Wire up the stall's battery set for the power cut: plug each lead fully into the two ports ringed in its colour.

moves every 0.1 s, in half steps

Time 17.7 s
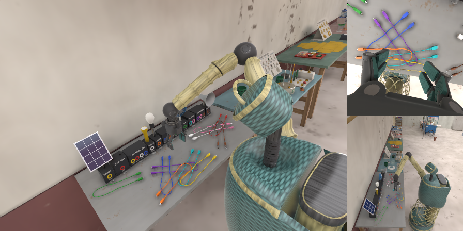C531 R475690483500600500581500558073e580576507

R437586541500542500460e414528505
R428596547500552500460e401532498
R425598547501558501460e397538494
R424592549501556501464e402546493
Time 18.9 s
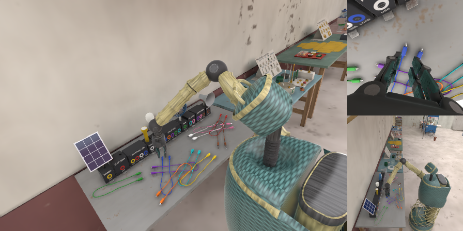C531 R447723501500600500600500501030e544594507

R493514496
R490530496
R489540497500498500500
R493542499e479524504
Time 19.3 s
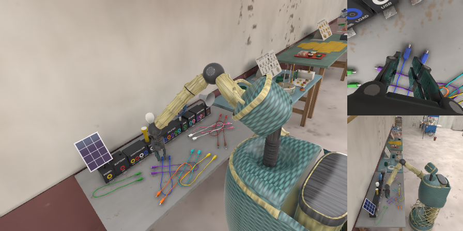C531 R445730500500600500600500502030e540596506

R497536500e484522504
R499528499e489516503
R500516497e493508501
Re497502500
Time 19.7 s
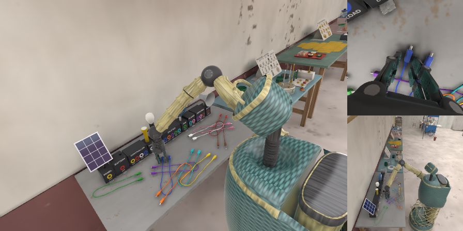C531 R445735500500600500600500502030e537600507

R500500500
R500500500501500501470
hold
hold
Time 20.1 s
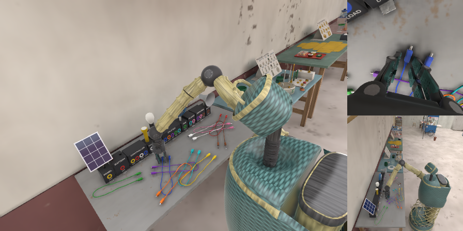C531 R445735500499600500600501502030e537600507

hold
hold
hold
R500498500
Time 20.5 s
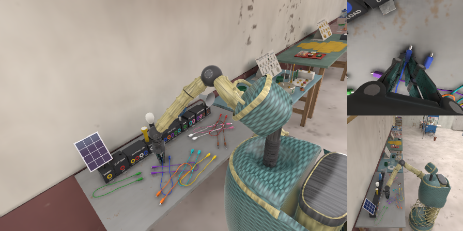C531 R445735500499600500600501502012e537600507

R500488500
R501476499
R500464497e514486500
R499460499
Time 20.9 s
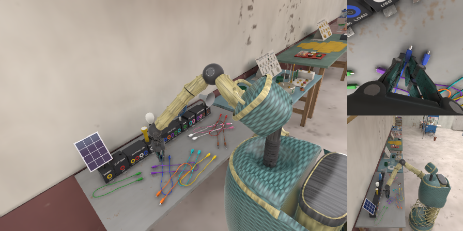C531 R445730500499600500600501502012e539597506

R500472500
hold
hold
hold
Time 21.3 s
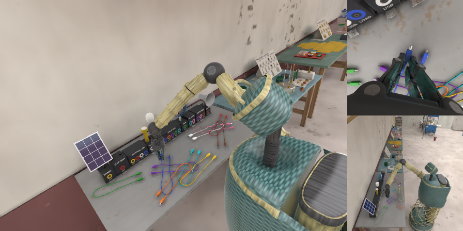C531 R445727500499600500600501502012e541596506

hold
R483494503500482497500
R467490504500462497500
R459490504500446500500e492538523
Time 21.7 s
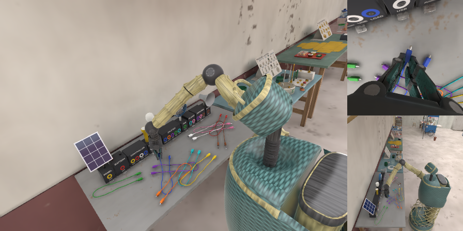C531 R442726501501600500599499516012e539598507

R456490507499434501500e493544527
R456492510499434501500e487544521
R456496510500444500500e483542514
R458502512500464500500
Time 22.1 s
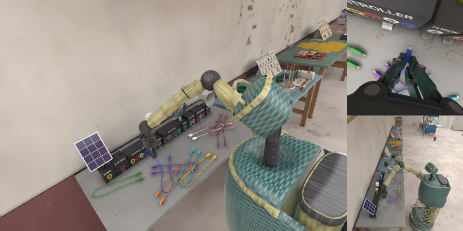C531 R432724503501600500580500559012e537608512

R460508514500484500500
R468512516
R475512514501500501500
R487508507
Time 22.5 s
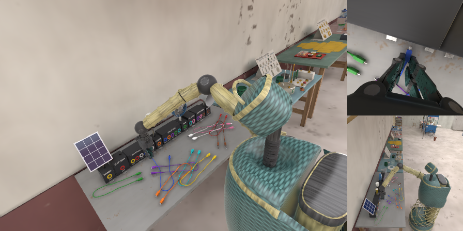C531 R424727506501600500576500565012e531614511

R496502501
hold
hold
hold
R501498504
